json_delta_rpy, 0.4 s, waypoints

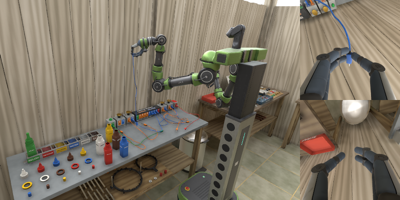R 483 -460 270, 43 -11 -90, 19 98 -3, 23, tips 0 -21 146, 12 19 147, -12 19 147. L 558 534 672, 63 37 -69, 11 83 54, 5, tips 0 10 143, 12 -10 146, -12 -13 146. Base. Camera -673 1376 902, 71 -60 -38, -63 -78 5

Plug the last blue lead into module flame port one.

{"right": {"position": {"x": -0.1, "y": -0.1, "z": 0.0}, "thumb": {"thumb_x": 0.0, "thumb_y": -0.1, "thumb_z": 0.0}, "index": {"index_x": 0.0, "index_y": 0.6, "index_z": 0.2}, "middle": {"middle_x": 0.0, "middle_y": 0.3, "middle_z": 0.4}}, "left": {"position": {"x": -8.8, "y": 10.4, "z": 0.2}, "rotation": {"roll": 0.5, "pitch": 0.0, "yaw": 7.7}, "grip": 0.00, "thumb": {"thumb_x": 0.0, "thumb_y": -23.2, "thumb_z": -13.3}, "index": {"index_x": 0.0, "index_y": 19.4, "index_z": -9.5}, "middle": {"middle_x": 0.0, "middle_y": 20.7, "middle_z": -9.8}}, "base": {"forward": -0.1, "left": -0.1, "turn_left": 0.0}}
